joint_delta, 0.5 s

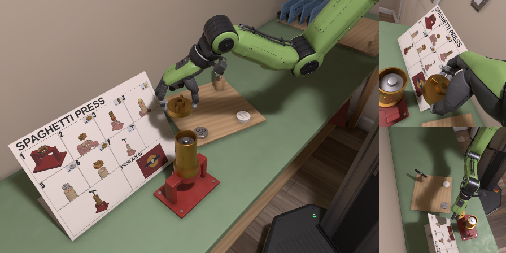R joints 17 14 104 -87 22, 553 -267 256, -2 0 -100, 93 -38 -2, 61, tips 15 6 125, 24 83 125, 6 81 125, -11 42 56. Torso joints 899. Base. Camera 756 366 796, -25 -68 -68, -94 35 -1

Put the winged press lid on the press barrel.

R533461504485433485t501516499i499492499m500491498r500500500 B500500500
